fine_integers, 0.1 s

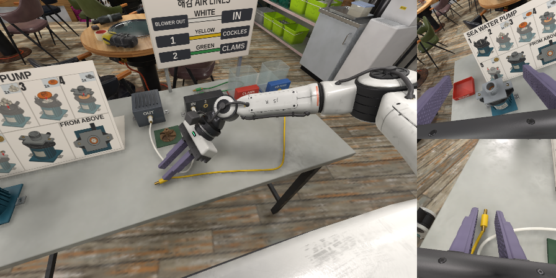R 430 26 56, -13 76 -64, 99 17 1, 31. L 361 470 366, 85 11 -51, -4 -96 -27, 128. Base. Head -17 50. Camera 143 -22 520, 61 -18 -77, -29 -96 0
43027,2607,5567,-15293,-18230,-7189,3050,36127,46994,36596,-25386,2509,-14193,12800,0,0,0,-2916,8799

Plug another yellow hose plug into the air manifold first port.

42905,3272,3475,-15442,-18216,-7155,3050,36130,46995,36598,-25386,2509,-14193,12800,-2,1,-2,-2914,8799
